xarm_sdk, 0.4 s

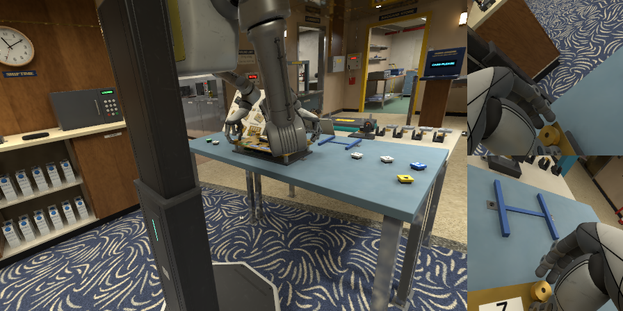R 500 -116 915, 0 0 -100, 77 -64 0, 32, tips 15 27 134, 26 74 136, 7 75 135, -11 43 68. L 338 175 915, 1 0 -100, 100 -9 1, 31, tips 15 -27 134, 26 -74 136, 6 -74 135, -11 -43 71. Base. Camera -352 -622 1196, 61 72 -33, 74 -66 -9
right.set_servo_cartesian([500.3, -115.7, 914.8, -180.0, 0.3, 50.5])
right.set_gripper_position(262)
right.move_thumb(14.7, 26.6, 133.8)
right.move_index(25.6, 74.4, 135.5)
right.move_middle(6.8, 75.2, 135.1)
right.move_ring(-10.7, 43.4, 68.3)
left.set_servo_cartesian([338.3, 175.4, 915.2, 179.6, 0.1, 84.6])
left.set_gripper_position(251)
left.move_thumb(14.7, -27.4, 134.2)
left.move_index(26.1, -73.9, 135.9)
left.move_middle(6.5, -74.4, 135.0)
left.move_ring(-10.7, -43.5, 71.0)
base.move(0.0, 0.0, 0.0)

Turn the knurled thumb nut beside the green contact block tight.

right.set_servo_cartesian([500.1, -116.8, 914.1, -180.0, 0.3, 50.5])
right.set_gripper_position(259)
right.move_thumb(15.0, 26.9, 133.8)
right.move_index(25.5, 74.6, 135.5)
right.move_middle(6.9, 74.6, 135.0)
right.move_ring(-10.8, 43.7, 71.4)
left.set_servo_cartesian([338.4, 175.4, 915.2, 179.6, 0.0, 84.6])
left.set_gripper_position(245)
left.move_thumb(15.0, -27.4, 134.3)
left.move_middle(6.5, -74.5, 134.9)
left.move_ring(-10.7, -43.0, 71.2)
base.move(0.0, -0.2, 0.0)
